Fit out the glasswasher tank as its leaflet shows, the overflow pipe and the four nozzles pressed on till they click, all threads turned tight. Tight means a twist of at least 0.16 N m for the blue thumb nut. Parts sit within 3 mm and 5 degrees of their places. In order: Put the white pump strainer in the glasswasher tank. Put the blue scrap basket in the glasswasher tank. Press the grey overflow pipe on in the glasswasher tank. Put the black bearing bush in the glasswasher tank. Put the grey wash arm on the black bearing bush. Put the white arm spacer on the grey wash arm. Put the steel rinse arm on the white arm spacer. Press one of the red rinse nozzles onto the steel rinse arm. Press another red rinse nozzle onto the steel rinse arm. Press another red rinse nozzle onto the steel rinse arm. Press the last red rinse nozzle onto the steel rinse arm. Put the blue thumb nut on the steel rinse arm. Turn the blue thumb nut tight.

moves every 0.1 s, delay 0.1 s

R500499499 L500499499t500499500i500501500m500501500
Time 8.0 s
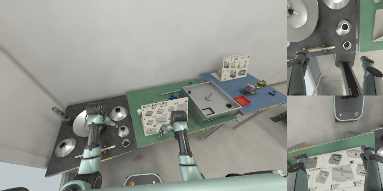C548 R544680318500600500400500494126t500425646i512574647m488574647e547636239 L434668322500600500600500506126t500575645i512426647m488426647e440634247

L492499496501501500500t500491500i500509500m500509500
L479499492503503499500t500488500i500512500m500512500
L465496486504505499500t500489500i500511500m500511500
L456490482504507499500t500491500i500511500m500511500
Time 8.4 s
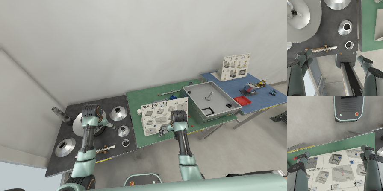C548 R544680317500600500400500494126t500425646i512574647m488574647e547636239 L426668319501600503600499502110t500564646i512437647m488437647e428635242

L452482480502508499500t500493500i500511500m500511500
L454475479500508500500t500494500i500511500m500511500
L462473481498507500500t500494500i500511500m500511500
L468473483497506501500t500494500i500511500m500511500
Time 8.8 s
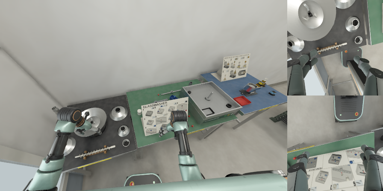C548 R545680318500600500400500494126t500425646i512574647m488574647e548636240 L409660312501600505600499492092t500557646i512448647m488448647e404629236

L476477487497505501500t500493500i500510500m500510500
L483482490497503501500t500492500i500504500m500504500
L490489494498502500500t500491500i500504500m500504500
L497495497t500491500
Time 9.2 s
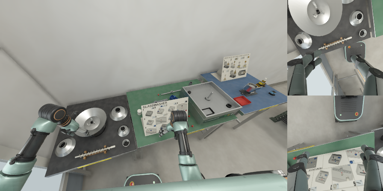C548 R544680318500600500400500494126t500425646i512574647m488574647e548636240 L399652307500600500599500486074t500549646i512458647m488458647e383615233

Lt500499500i500504500m500504500
Lt500490499i500512499m500512499
Lt500500499i500501500m500501500
Lt500489498i500506499m500506499
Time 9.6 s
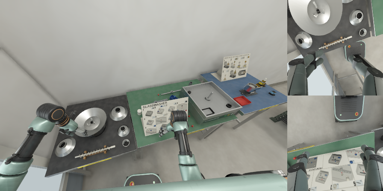C548 R544680318500600500400500494126t500425646i512574647m488574647e547636240 L398651307500600500599500485057t500540645i512466646m488466646e380613232

Lt500502500i500494500m500494500
L501498498
hold
Lt500502500
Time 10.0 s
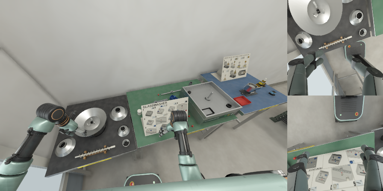C548 R544680318500600500400500494126t500425646i512574647m488574647e548636240 L398651307500600500599500485064t500541645i512460646m488460646e380613232

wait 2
B500499499
B501496490
B503490475
B504482460
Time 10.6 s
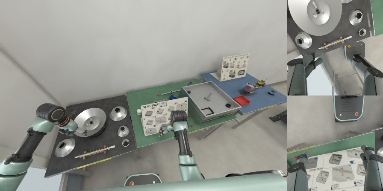C548 R545680318501600500400501494126t500425646i512574647m488574647e550636240 L399651307501600500599499485064t500541645i512460646m488460646e382613235

B505476447
B506472437
B506470431
B505470431
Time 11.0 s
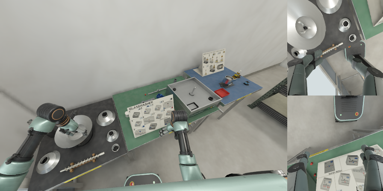C548 R545680318500600500400500494126t500425646i512574647m488574647e551636238 L399651307500600500599500485064t500541645i512460646m488460646e383614236

B505472436
B505475442
B504480454
B503487469
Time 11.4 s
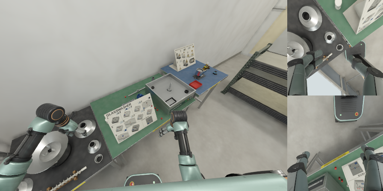C548 R544680317500600500400500494126t500425646i512574647m488574647e548636239 L398651307500600500599500485064t500541645i512460646m488460646e381613234

B502493484
B504499491
B511500482
B520498465
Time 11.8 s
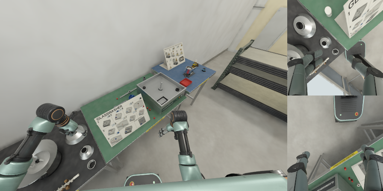C548 R544680318500600500400500494126t500425646i512574647m488574647e547636241 L398651307500600500599500485064t500541645i512460646m488460646e380613235

B528496451
B534495441
B538494434
B539494431
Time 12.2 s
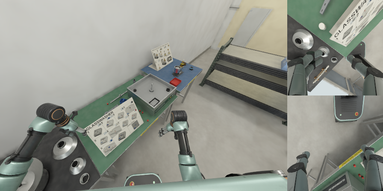C548 R545680318500600500400500494126t500425646i512574647m488574647e549636241 L399651307501600500599500485064t500541645i512460646m488460646e382614238

B537494434
B532495442
B527496451
L501498496 B519497465
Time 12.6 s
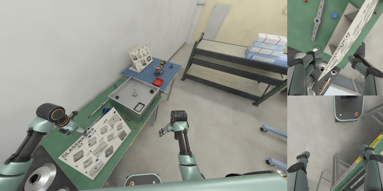C548 R545680317500600499400500494126t500425646i512574647m488574647e548636239 L398651306500600500599500485064t500541645i512460646m488460646e380613234

B510499481
hold
hold
hold
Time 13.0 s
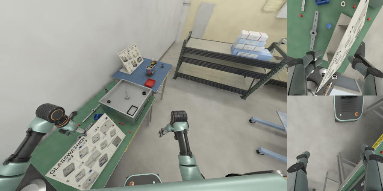C548 R544680317500600500400500494126t500425646i512574647m488574647e547636238 L398651306500600500599500485064t500541645i512460646m488460646e379612231

hold
hold
hold
hold
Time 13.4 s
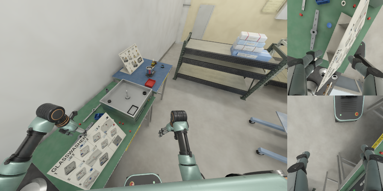C548 R544680318500600500400500494126t500425646i512574647m488574647e548636240 L398651307501600500599499485064t500541645i512460646m488460646e380613233

hold
hold
L487497498500503500500
L472497498499507500500
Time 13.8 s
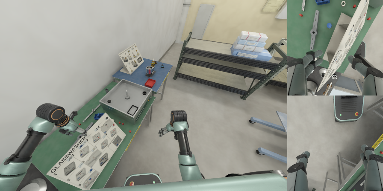C548 R544680318500600500400500494126t500425646i512574647m488574647e547636240 L398651307501600500599499484064t500541645i512460646m488460646e378611232

L458500497499510499500
L451505494499512499500
L454516488499513500500
R501499499 L460527482500513500500
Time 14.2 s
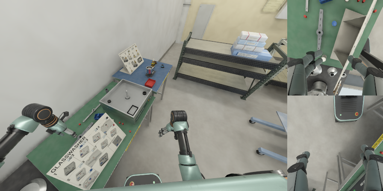C548 R544680318500600500400500494126t500425646i512574647m488574647e548636239 L382652306501600498596498471064t500541645i512460646m488460646e367595228

L466534478500512500500
L472537477501511500500
L475541476501511500500
L477541475501511500500
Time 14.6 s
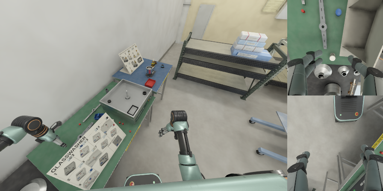C548 R544680318500600500400500494126t500425646i512574647m488574647e548636240 L364669296501600498588498452064t500541645i512460646m488460646e362584222

L480542472501511500500
L483542471501510500500
L485543470501510501500
L487541471501510501500
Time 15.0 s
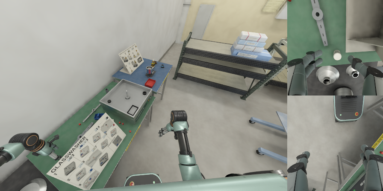C548 R545680318500600500400500494126t500425646i512574647m488574647e548636240 L355688285502600499579498439064t500541645i512460646m488460646e367592216

L491539472501510501500
L495534476501509501500
L498526483501507501500
L500518488501505501500
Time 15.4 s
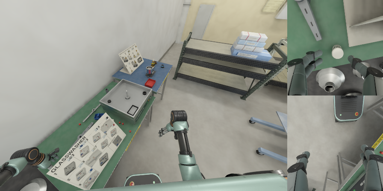C548 R545680318500600500400500494126t500425646i512574647m488574647e548636240 L351704274501600500570499428064t500541645i512460646m488460646e373601212

L501508494
hold
hold
hold
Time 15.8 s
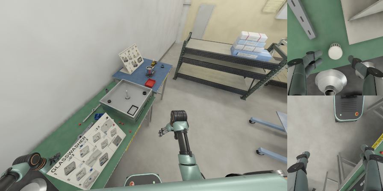C548 R545680318500600500400500494126t500425646i512574647m488574647e548636240 L351708272500600500567500426064t500541645i512460646m488460646e374603211

hold
hold
L502506500t500496500i500504500m500504500
L503513500i500503500m500503500
L502516499t500487498i500510499m500510499
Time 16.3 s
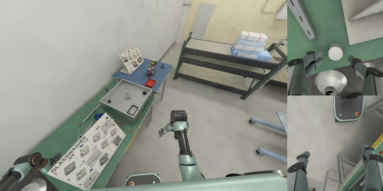C548 R545680318500600500400500494126t500425646i512574647m488574647e548636240 L352711272500600500567500426060t500539645i512462646m488462646e376606212

L502516499t500497500i500502500m500502500
L502512500t500488498i500509499m500509499
L501507500t500504501i500498500m500498500
L501503499
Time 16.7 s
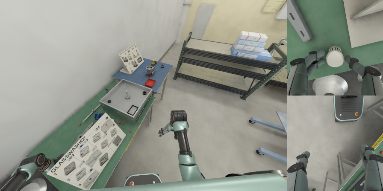C548 R544680318500600500400500494126t500425646i512574647m488574647e548636240 L352717272500600500567500426044t500530644i512468646m488468646e380611215

Li500496501m500496501
hold
hold
Lt500496500i500504500m500504500
Lt500488500i500512500m500512500
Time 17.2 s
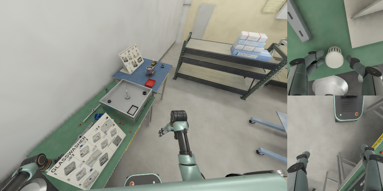C548 R544680318500600500400500494126t500425646i512574647m488574647e548636240 L352717272500600500567500426055t500536645i512464647m488464647e381611215

Lt500488500i500512500m500512500
Lt500489500i500512500m500512500
Lt500497499i500502499m500503499
Lt500490497i500506498m500507498
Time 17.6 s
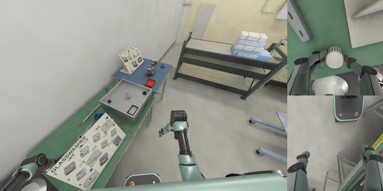C548 R544680318500600500400500494126t500425646i512574647m488574647e548636240 L352717272500600500567500426037t500528646i512474647m488473648e381611215

Lt500484494i500510496m500511496
hold
Lt500483494i500513496m500514496
Li500513497
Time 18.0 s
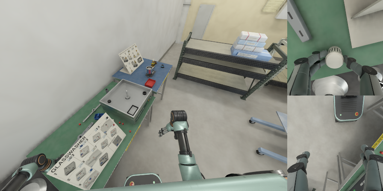C548 R544680318500600500400500494126t500425646i512574647m488574647e548636240 L352717272500600500567500426036t500526645i512474646m488473647e381611215

Lt500484495
hold
hold
L501489500500502500500
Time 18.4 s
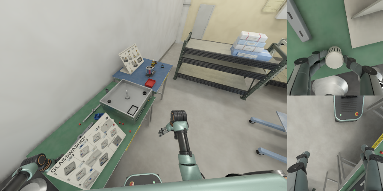C548 R544680318500600500400500494126t500425646i512574647m488574647e548636240 L352717272500600500567500426036t500526645i512474646m488473647e381611215

L501479503500504500500
L502474507500509500500
L503474512499514500500
L504474517499516500500
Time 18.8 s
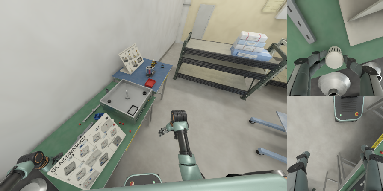C548 R545680318500600500400500494126t500425646i512574647m488574647e548636240 L352708276500600500557500418036t500526645i512474647m488473647e376605214

L504474518500516499500
L505473520500517499500
L505473520500517500500
L507473521500517500500
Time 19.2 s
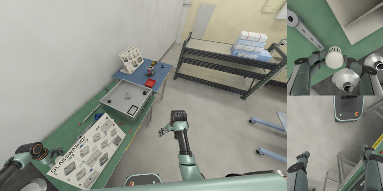C548 R545680318500600500400500494126t500425646i512574647m488574647e548636240 L354698283501600499538499407036t500526645i512474647m488473647e373602215

L507474520500516500500
L507476518501514500500
L506479515501512500500
L506484511500510500500
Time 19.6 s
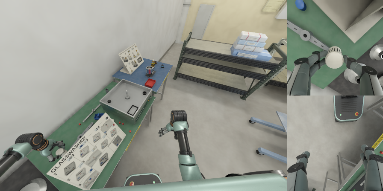C548 R545680318500600500400500494126t500425646i512574647m488574647e548636240 L357687292500600500514500401036t500526645i512474647m488473647e369598219

L505488508500507500500
hold
L501497500
hold
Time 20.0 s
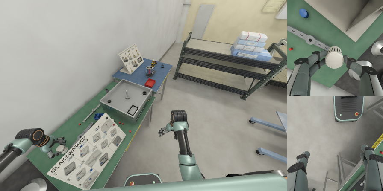C548 R545680318500600500400500494126t500425646i512574647m488574647e548636240 L358684295500600500508500400036t500526645i512474647m488473647e369598221

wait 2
B507499495
B519497487
B533495477
B544493470
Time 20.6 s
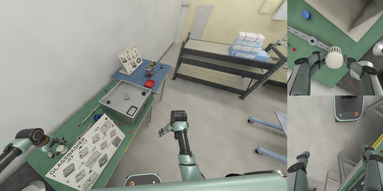C547 R545679319500600501400500494126t500425646i512574647m488574647e549636245 L358684296501600501508501400036t500526645i512474647m488473647e370599228

B551491465
B557490461
B557490460
B555490461
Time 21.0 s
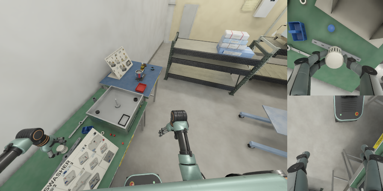C548 R545680318500600500400500494126t500425646i512574647m488574647e549636242 L358684294501600500508500400036t500526645i512474647m488473647e370598225

B549491465
B541493471
B530495478
L500498496501501500500 B519497486
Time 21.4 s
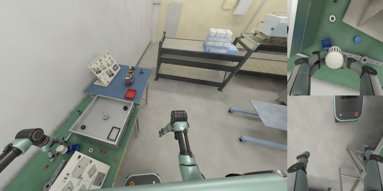C548 R544680317500600499400500494126t500425646i512574647m488574647e548636239 L358684294500600499508499400036t500526645i512474647m488473647e369598221

hold
hold
hold
hold
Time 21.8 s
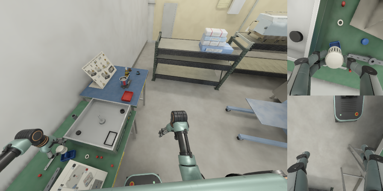C548 R545680317500600500400500494126t500425646i512574647m488574647e548636239 L358684294500600500507500400036t500526645i512474647m488473647e369597220

hold
hold
hold
hold
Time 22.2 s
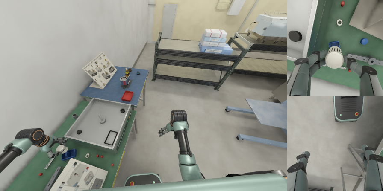C548 R545680318500600500400500494126t500425646i512574647m488574647e548636240 L358684295500600500507500400036t500526645i512474647m488473647e369598220

hold
hold
L502492504500504500500
L503485511500509500500
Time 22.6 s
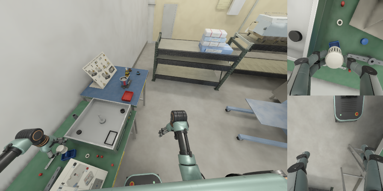C548 R545680318500600500400500494126t500425646i512574647m488574647e548636240 L358684295500600500507500400036t500526645i512474647m488473647e369598221

L504479517499513500500
L504477519499516501500
L505479521500517501500
L506482522501517500500
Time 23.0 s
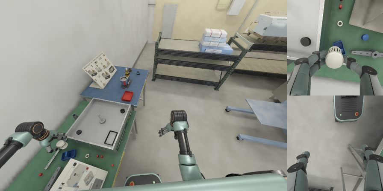C548 R545680318500600500400500494126t500425646i512574647m488574647e548636240 L359675302500600499485499401036t500526645i512474647m488473647e370600227

L506487523501517500500
L507492524501517500500
L508496525501517500500
L508499525501517500500
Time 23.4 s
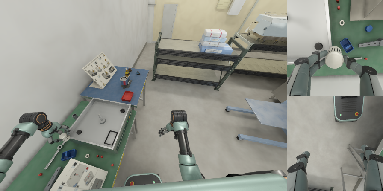C548 R545680318500600500400500494126t500425646i512574647m488574647e548636240 L361671312500600500463500407036t500526645i512474647m488473647e374606233

L508504524500517501500
L507508522500517501500
L507512518501517500500
L506516515501516500500
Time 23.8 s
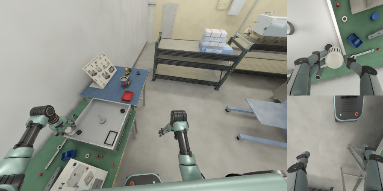C548 R544680318500600500400500494126t500425646i512574647m488574647e548636239 L364674324501600501438501422036t500526645i512474647m488473647e384614247

R501499499 L505518510500515501500
L504517506500513501500
L503514503500510501500
L502510501500507501500
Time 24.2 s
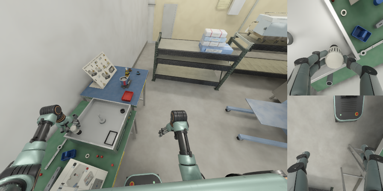C548 R544680318500600500400500494126t500425646i512574647m488574647e548636239 L366681328501600500424501435036t500526645i512474647m488473647e389617251

L501504500
L501500499500501500500
hold
hold
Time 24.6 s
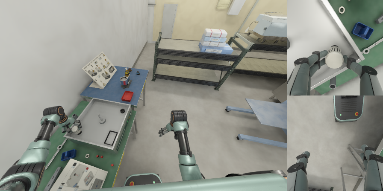C548 R544680318500600500400500494126t500425646i512574647m488574647e548636240 L366684328500600500420500440036t500526645i512474647m488473647e390617253

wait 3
L501500499
L501502499
L501504499
L501505499
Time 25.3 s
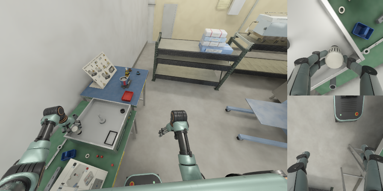C548 R545680318500600500400500494126t500425646i512574647m488574647e548636240 L366685328500600500420500440036t500526645i512474647m488473647e391618253

L501506499
L501507499
L501507499
L501507499
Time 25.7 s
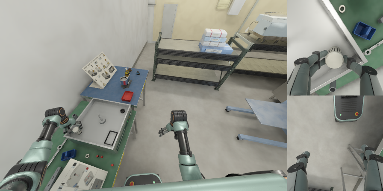C548 R544680318500600500400500494126t500425646i512574647m488574647e548636240 L366688328500600500420500440036t500526645i512474647m488473647e392618254

L501504499
hold
hold
Lt500488497i500510498m500511497
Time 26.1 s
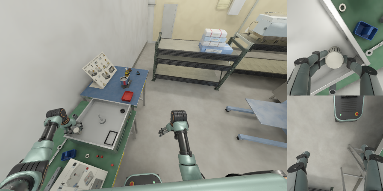C548 R544680318500600500400500494126t500425646i512574647m488574647e547636240 L366690328500600500420500440036t500527645i512474647m488473647e392618254

Lt500496499i500503499m500504499
Lt500501500i500499500m500499500
Lt500502500i500498500m500498500
Lt500503500i500497500m500497500
Lt500504500i500496500m500496500
Lt500508500i500492500m500492500
Li500494500m500494500
